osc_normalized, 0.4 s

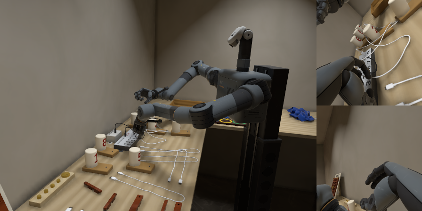R 550 -240 260, 33 87 -37, 82 -7 56, 34, tips 17 22 124, 26 72 125, 6 72 124, -13 40 66. L 583 -118 67, 22 -4 -98, 1 100 -4, 11, tips 17 -27 108, 26 -66 109, 6 -44 75, -13 -40 67. Base. Camera 698 1164 607, -17 -95 -26, -99 17 3

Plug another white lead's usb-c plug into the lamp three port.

[-0.011, 0.002, 0.001, 0.000, 0.000, 0.000, 0.28, 0.000, 0.000, 0.000, 0.000, 0.000, 0.000, 0.000, 0.000, 0.000, 0.000, 0.000, 0.000, 0.009, -0.036, -0.144, -0.021, 0.005, -0.070, 0.77, 0.000, 0.000, 0.000, 0.000, 0.000, 0.000, 0.000, 0.000, 0.000, 0.000, 0.000, 0.000, 0.000, 0.000, 0.000]
